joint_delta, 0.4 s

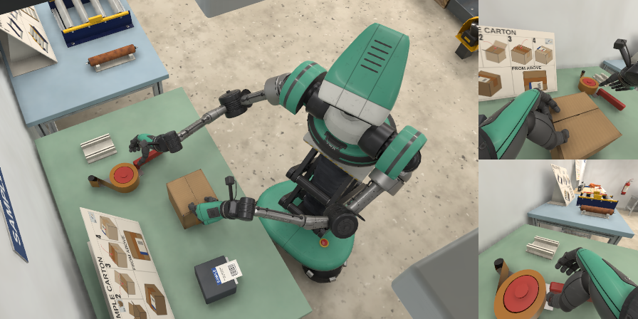R joints 36 44 -10 86 0 -93 115, 575 -555 89, 51 -17 -84, -31 -95 0, 50, tips 15 15 124, 21 79 125, 4 80 125, -12 80 122, -27 82 109. L joints 65 -3 -51 69 55 -55 41, 562 -224 139, -26 -63 -74, -92 39 -1, 23, tips 15 -21 124, 15 -74 125, 6 -43 74, -9 -41 66, -21 -39 60. Torso joints 223. Base. Camera 1021 292 1577, -41 -32 -86, -67 74 5

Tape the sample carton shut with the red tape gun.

R501500500499500500500501t500499500i500499500m500500500r500500500 L499500500500498500500503t495504500i499501501m500500500r500500500l499500499 B500500500
